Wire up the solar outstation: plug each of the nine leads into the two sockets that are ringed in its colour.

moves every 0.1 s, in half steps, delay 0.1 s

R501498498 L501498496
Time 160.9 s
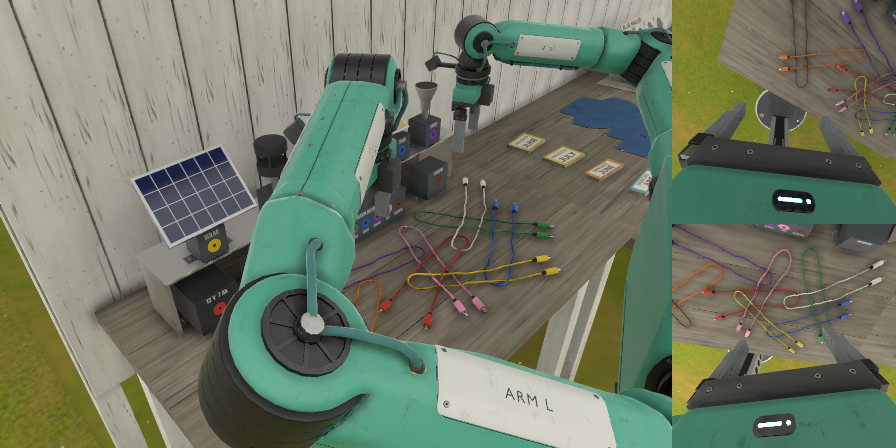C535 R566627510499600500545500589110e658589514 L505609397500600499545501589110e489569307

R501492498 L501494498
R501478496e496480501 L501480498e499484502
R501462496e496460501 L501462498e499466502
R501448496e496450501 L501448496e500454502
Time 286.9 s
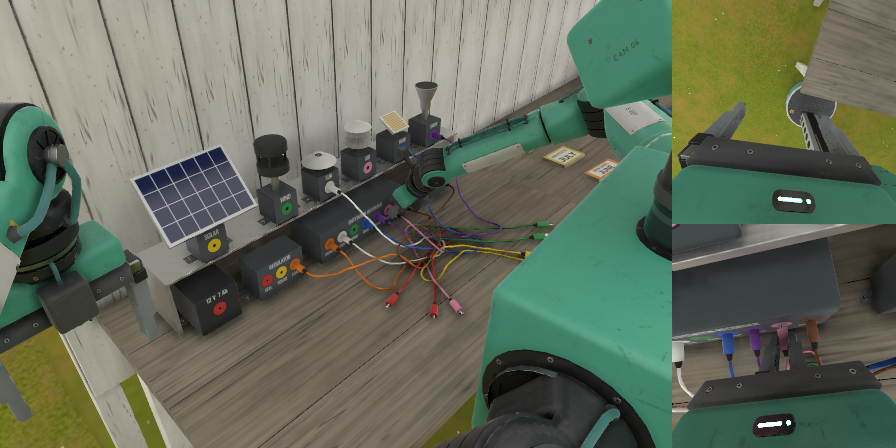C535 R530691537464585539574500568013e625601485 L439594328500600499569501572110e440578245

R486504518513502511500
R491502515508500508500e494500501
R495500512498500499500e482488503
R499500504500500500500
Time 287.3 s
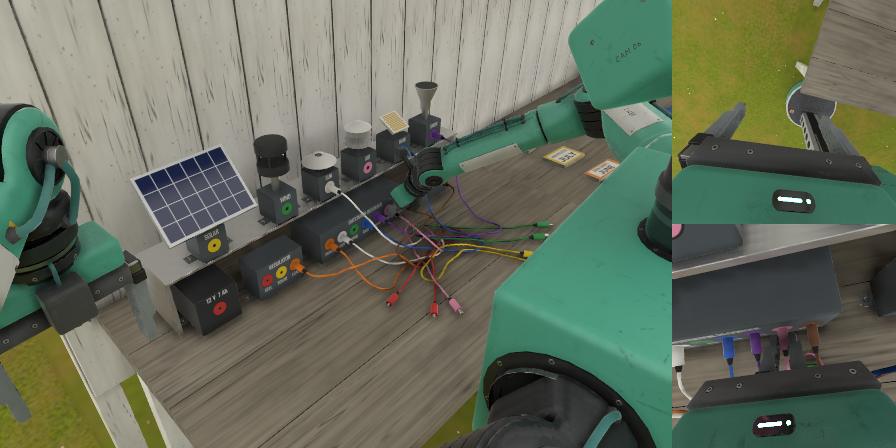C535 R529691537463584540574500568013e624600485 L439594329500600499569501572110e440578246

R503500497508500506500
R505500497
R505498497503500503500
hold
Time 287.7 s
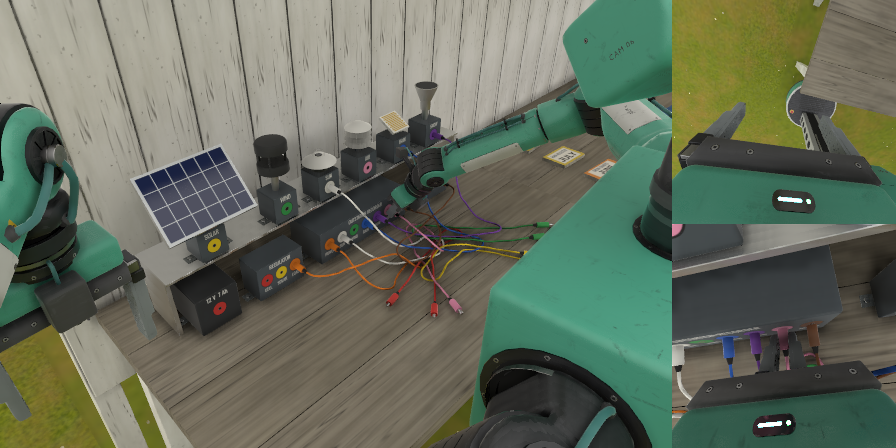C535 R529691537462582542574500567013e626600485 L438594329500600499569501572110e440578245

hold
R503498497500500502511
hold
R503498497
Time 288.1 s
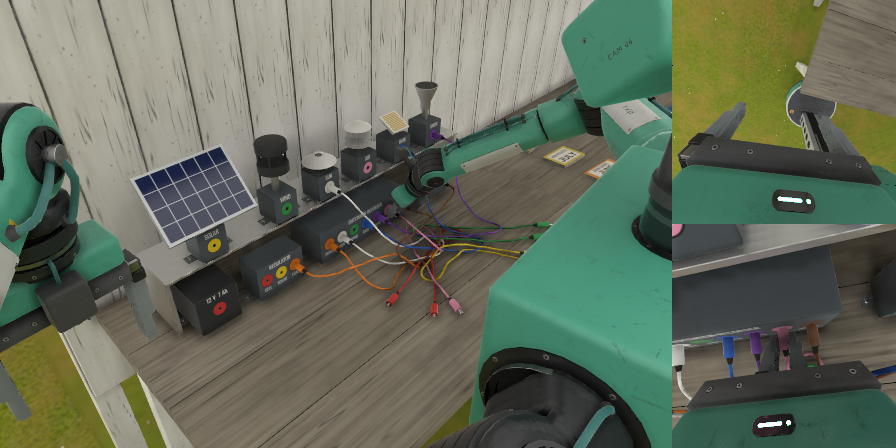C535 R530691537461582542574500567024e627600485 L439594329500600499569501572110e440578245

hold
R501496496
R513478484500498500500
R523456469500490500500
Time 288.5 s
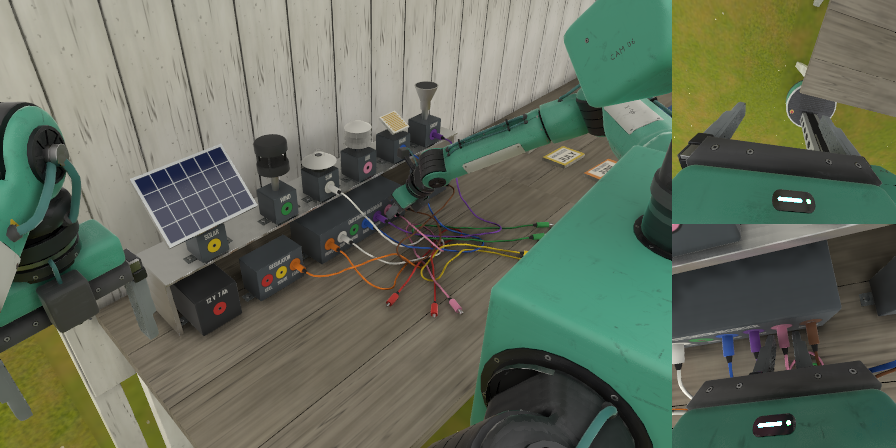C535 R530691537461582542574500567024e629600484 L439594329500600499569501572110e440578245

R525438459500474500500
R521432453500456500500
R514432451500442498500
R511434446498436499500
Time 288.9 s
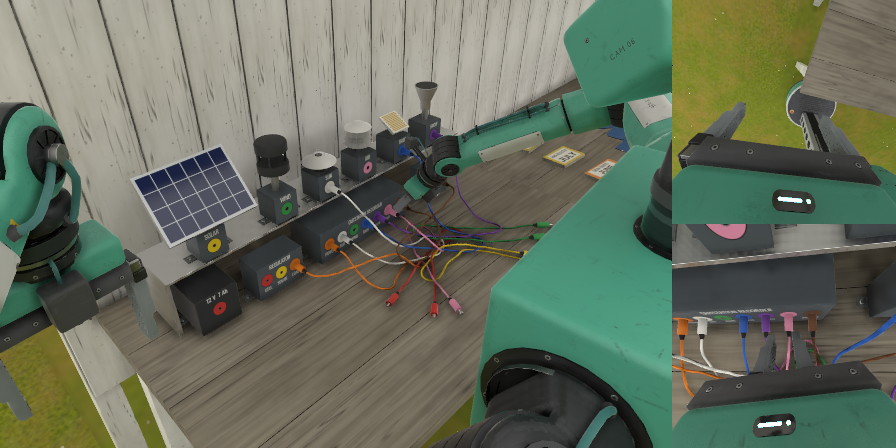C535 R535678528453582532557500582024e642594481 L439594329500600499569501572110e440578245

R509442440498434499500
R514454433498432499500
R515466428500432498500e522498490
R516476426500432498500e516498492
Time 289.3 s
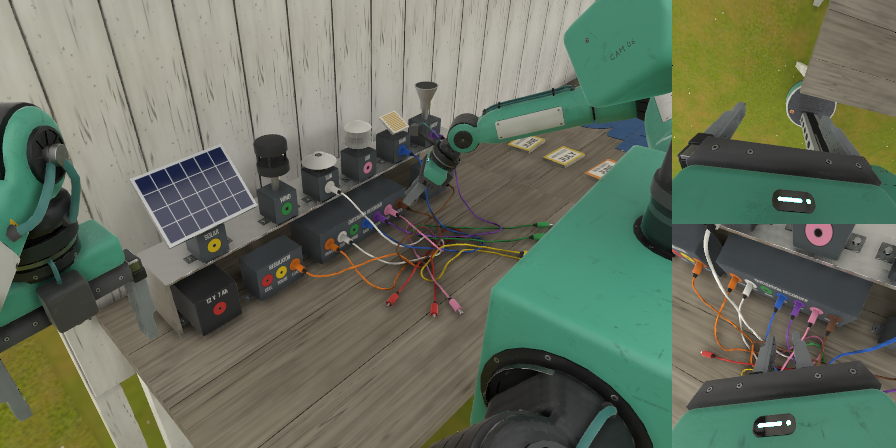C535 R537668515445583507512500599024e650593478 L439594329500600499569501572110e440578245

R519484427500432498500e509500496
R521490427500432498500
R521492429500432498500
R522496431500434498500
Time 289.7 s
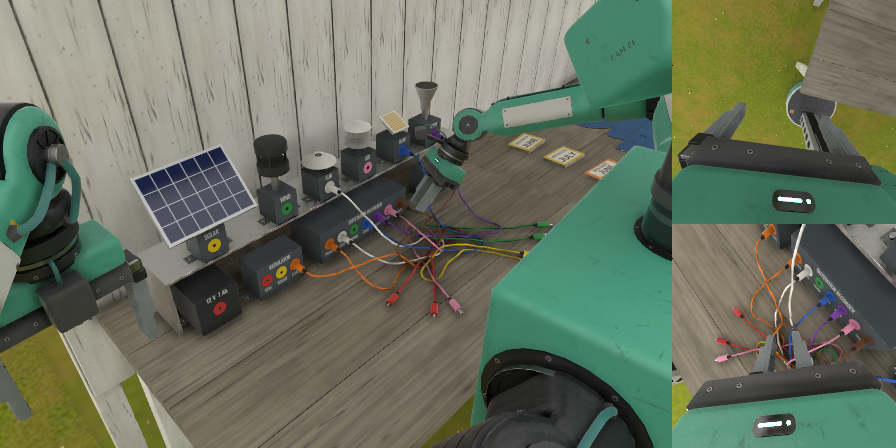C535 R541665500449584481464500593024e652593478 L439594329500600499569501572110e440578245

R523500430500434498500
R523502430500432498500e480500511
R525504430502432500500e476498510
R526506431502434500500e474498511
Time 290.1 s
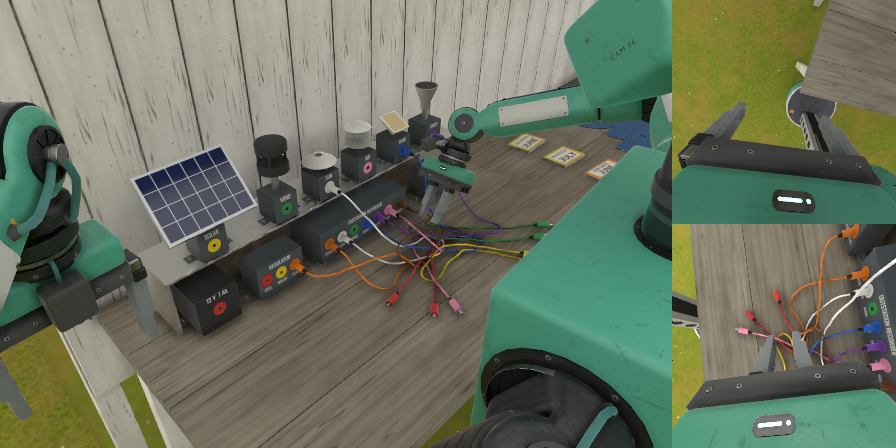C535 R545665486466585460424500565024e649593479 L439594329500600499569501572110e440578245

R526512431502434500500
R526520433502434500500
R527532437502434500500
R525542444502436500500e454506516
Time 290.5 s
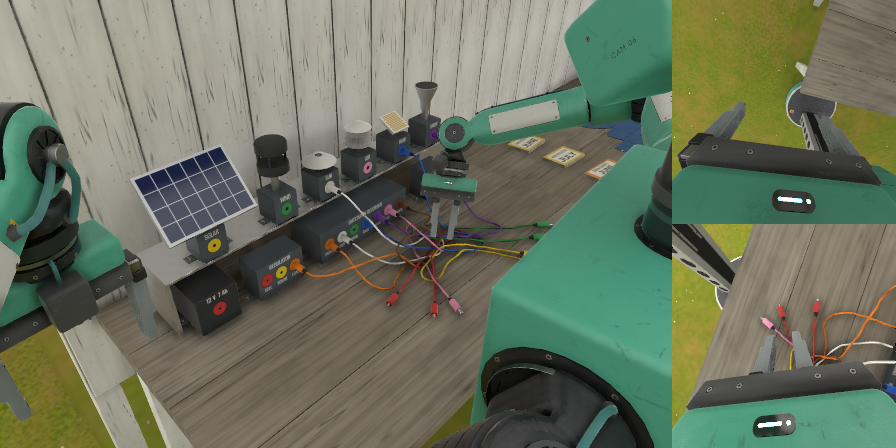C535 R551669472488586450402499522024e643595481 L439594329500600499569501572110e440578245

R523552451502438500500e448510515 Le497502505
R519554462502444500500
R517556469500452500500
R514554476500462500500
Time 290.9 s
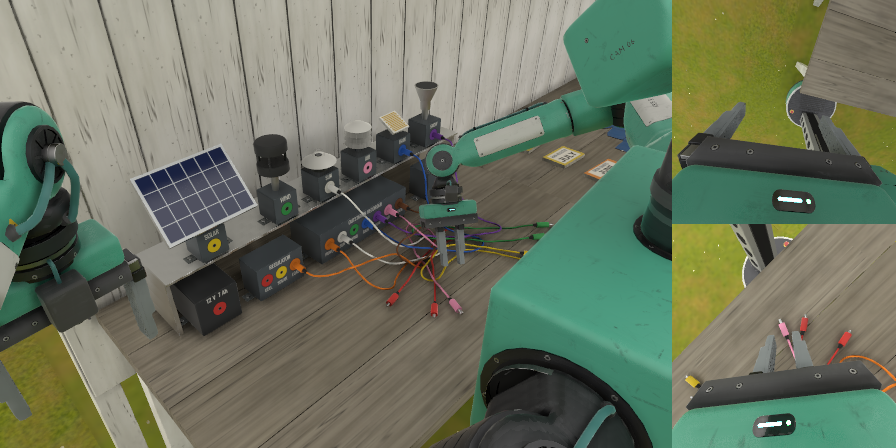C535 R555680462511586451402500478024e634598484 L439594329500600499569501572110e440578245

R510546483500476500500
R507538486502488500500
R504520493
R503506497
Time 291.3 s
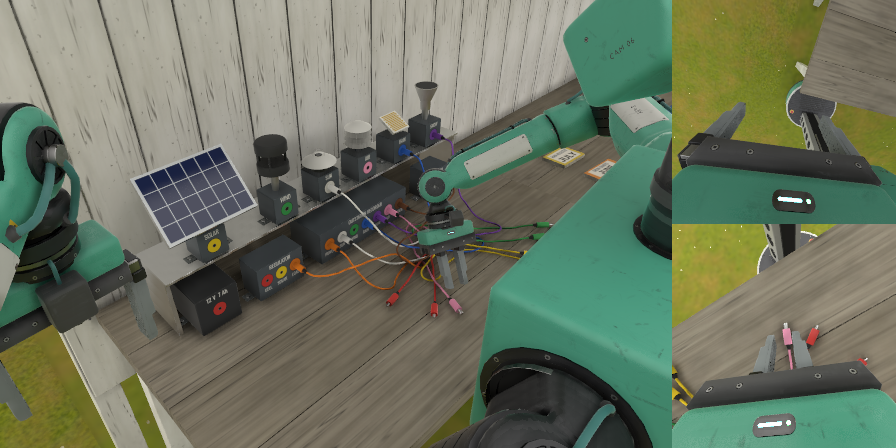C535 R556690459519586453407501463024e630601484 L439594329500600499569501572110e440578245

R502498500500500502500
hold
hold
hold
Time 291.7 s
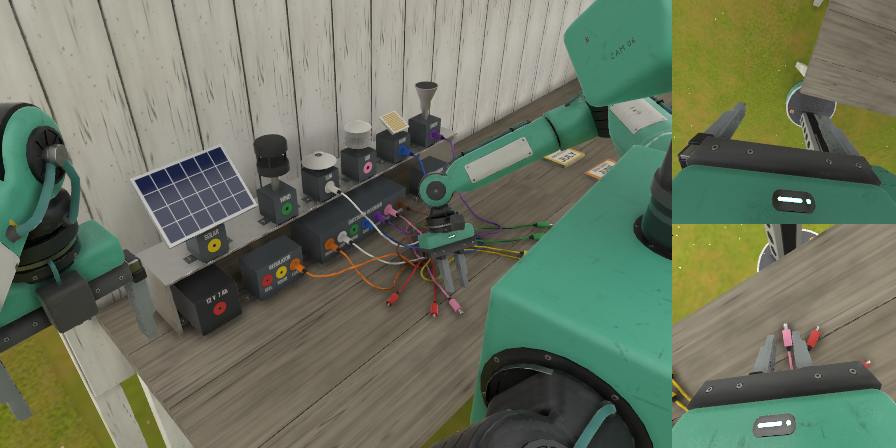C535 R556690459518587454407500463024e630601484 L439594329500600499569501572110e440578245

hold
hold
R502500501
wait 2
R501498498
hold
R500510498
R499532496500502500500e482510503
